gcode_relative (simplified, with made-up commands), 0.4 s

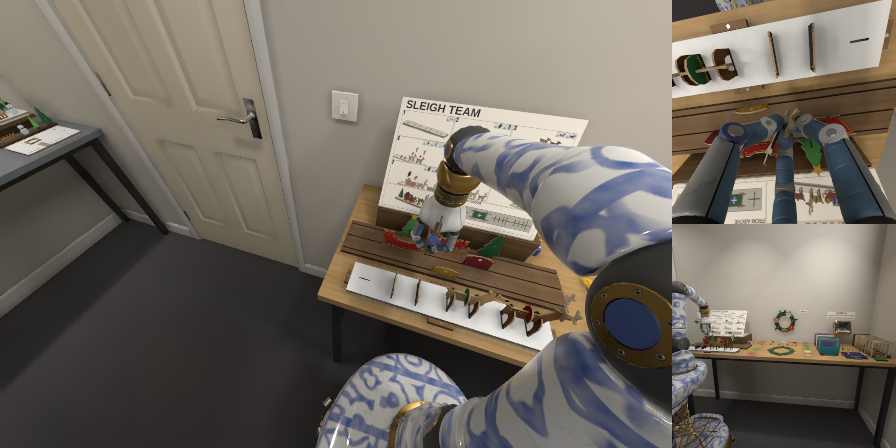R 418 63 140, -1 -2 -100, 66 75 -2, 1, tips 0 -9 147, 6 5 146, -6 5 146. Base. Head 16 48. Camera 16 174 605, 65 19 -74, 28 -96 0

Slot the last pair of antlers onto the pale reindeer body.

G91 G1 X-34.1 Y-70.4 Z15.5 A0.0 B0.7 C21.1 S0.0
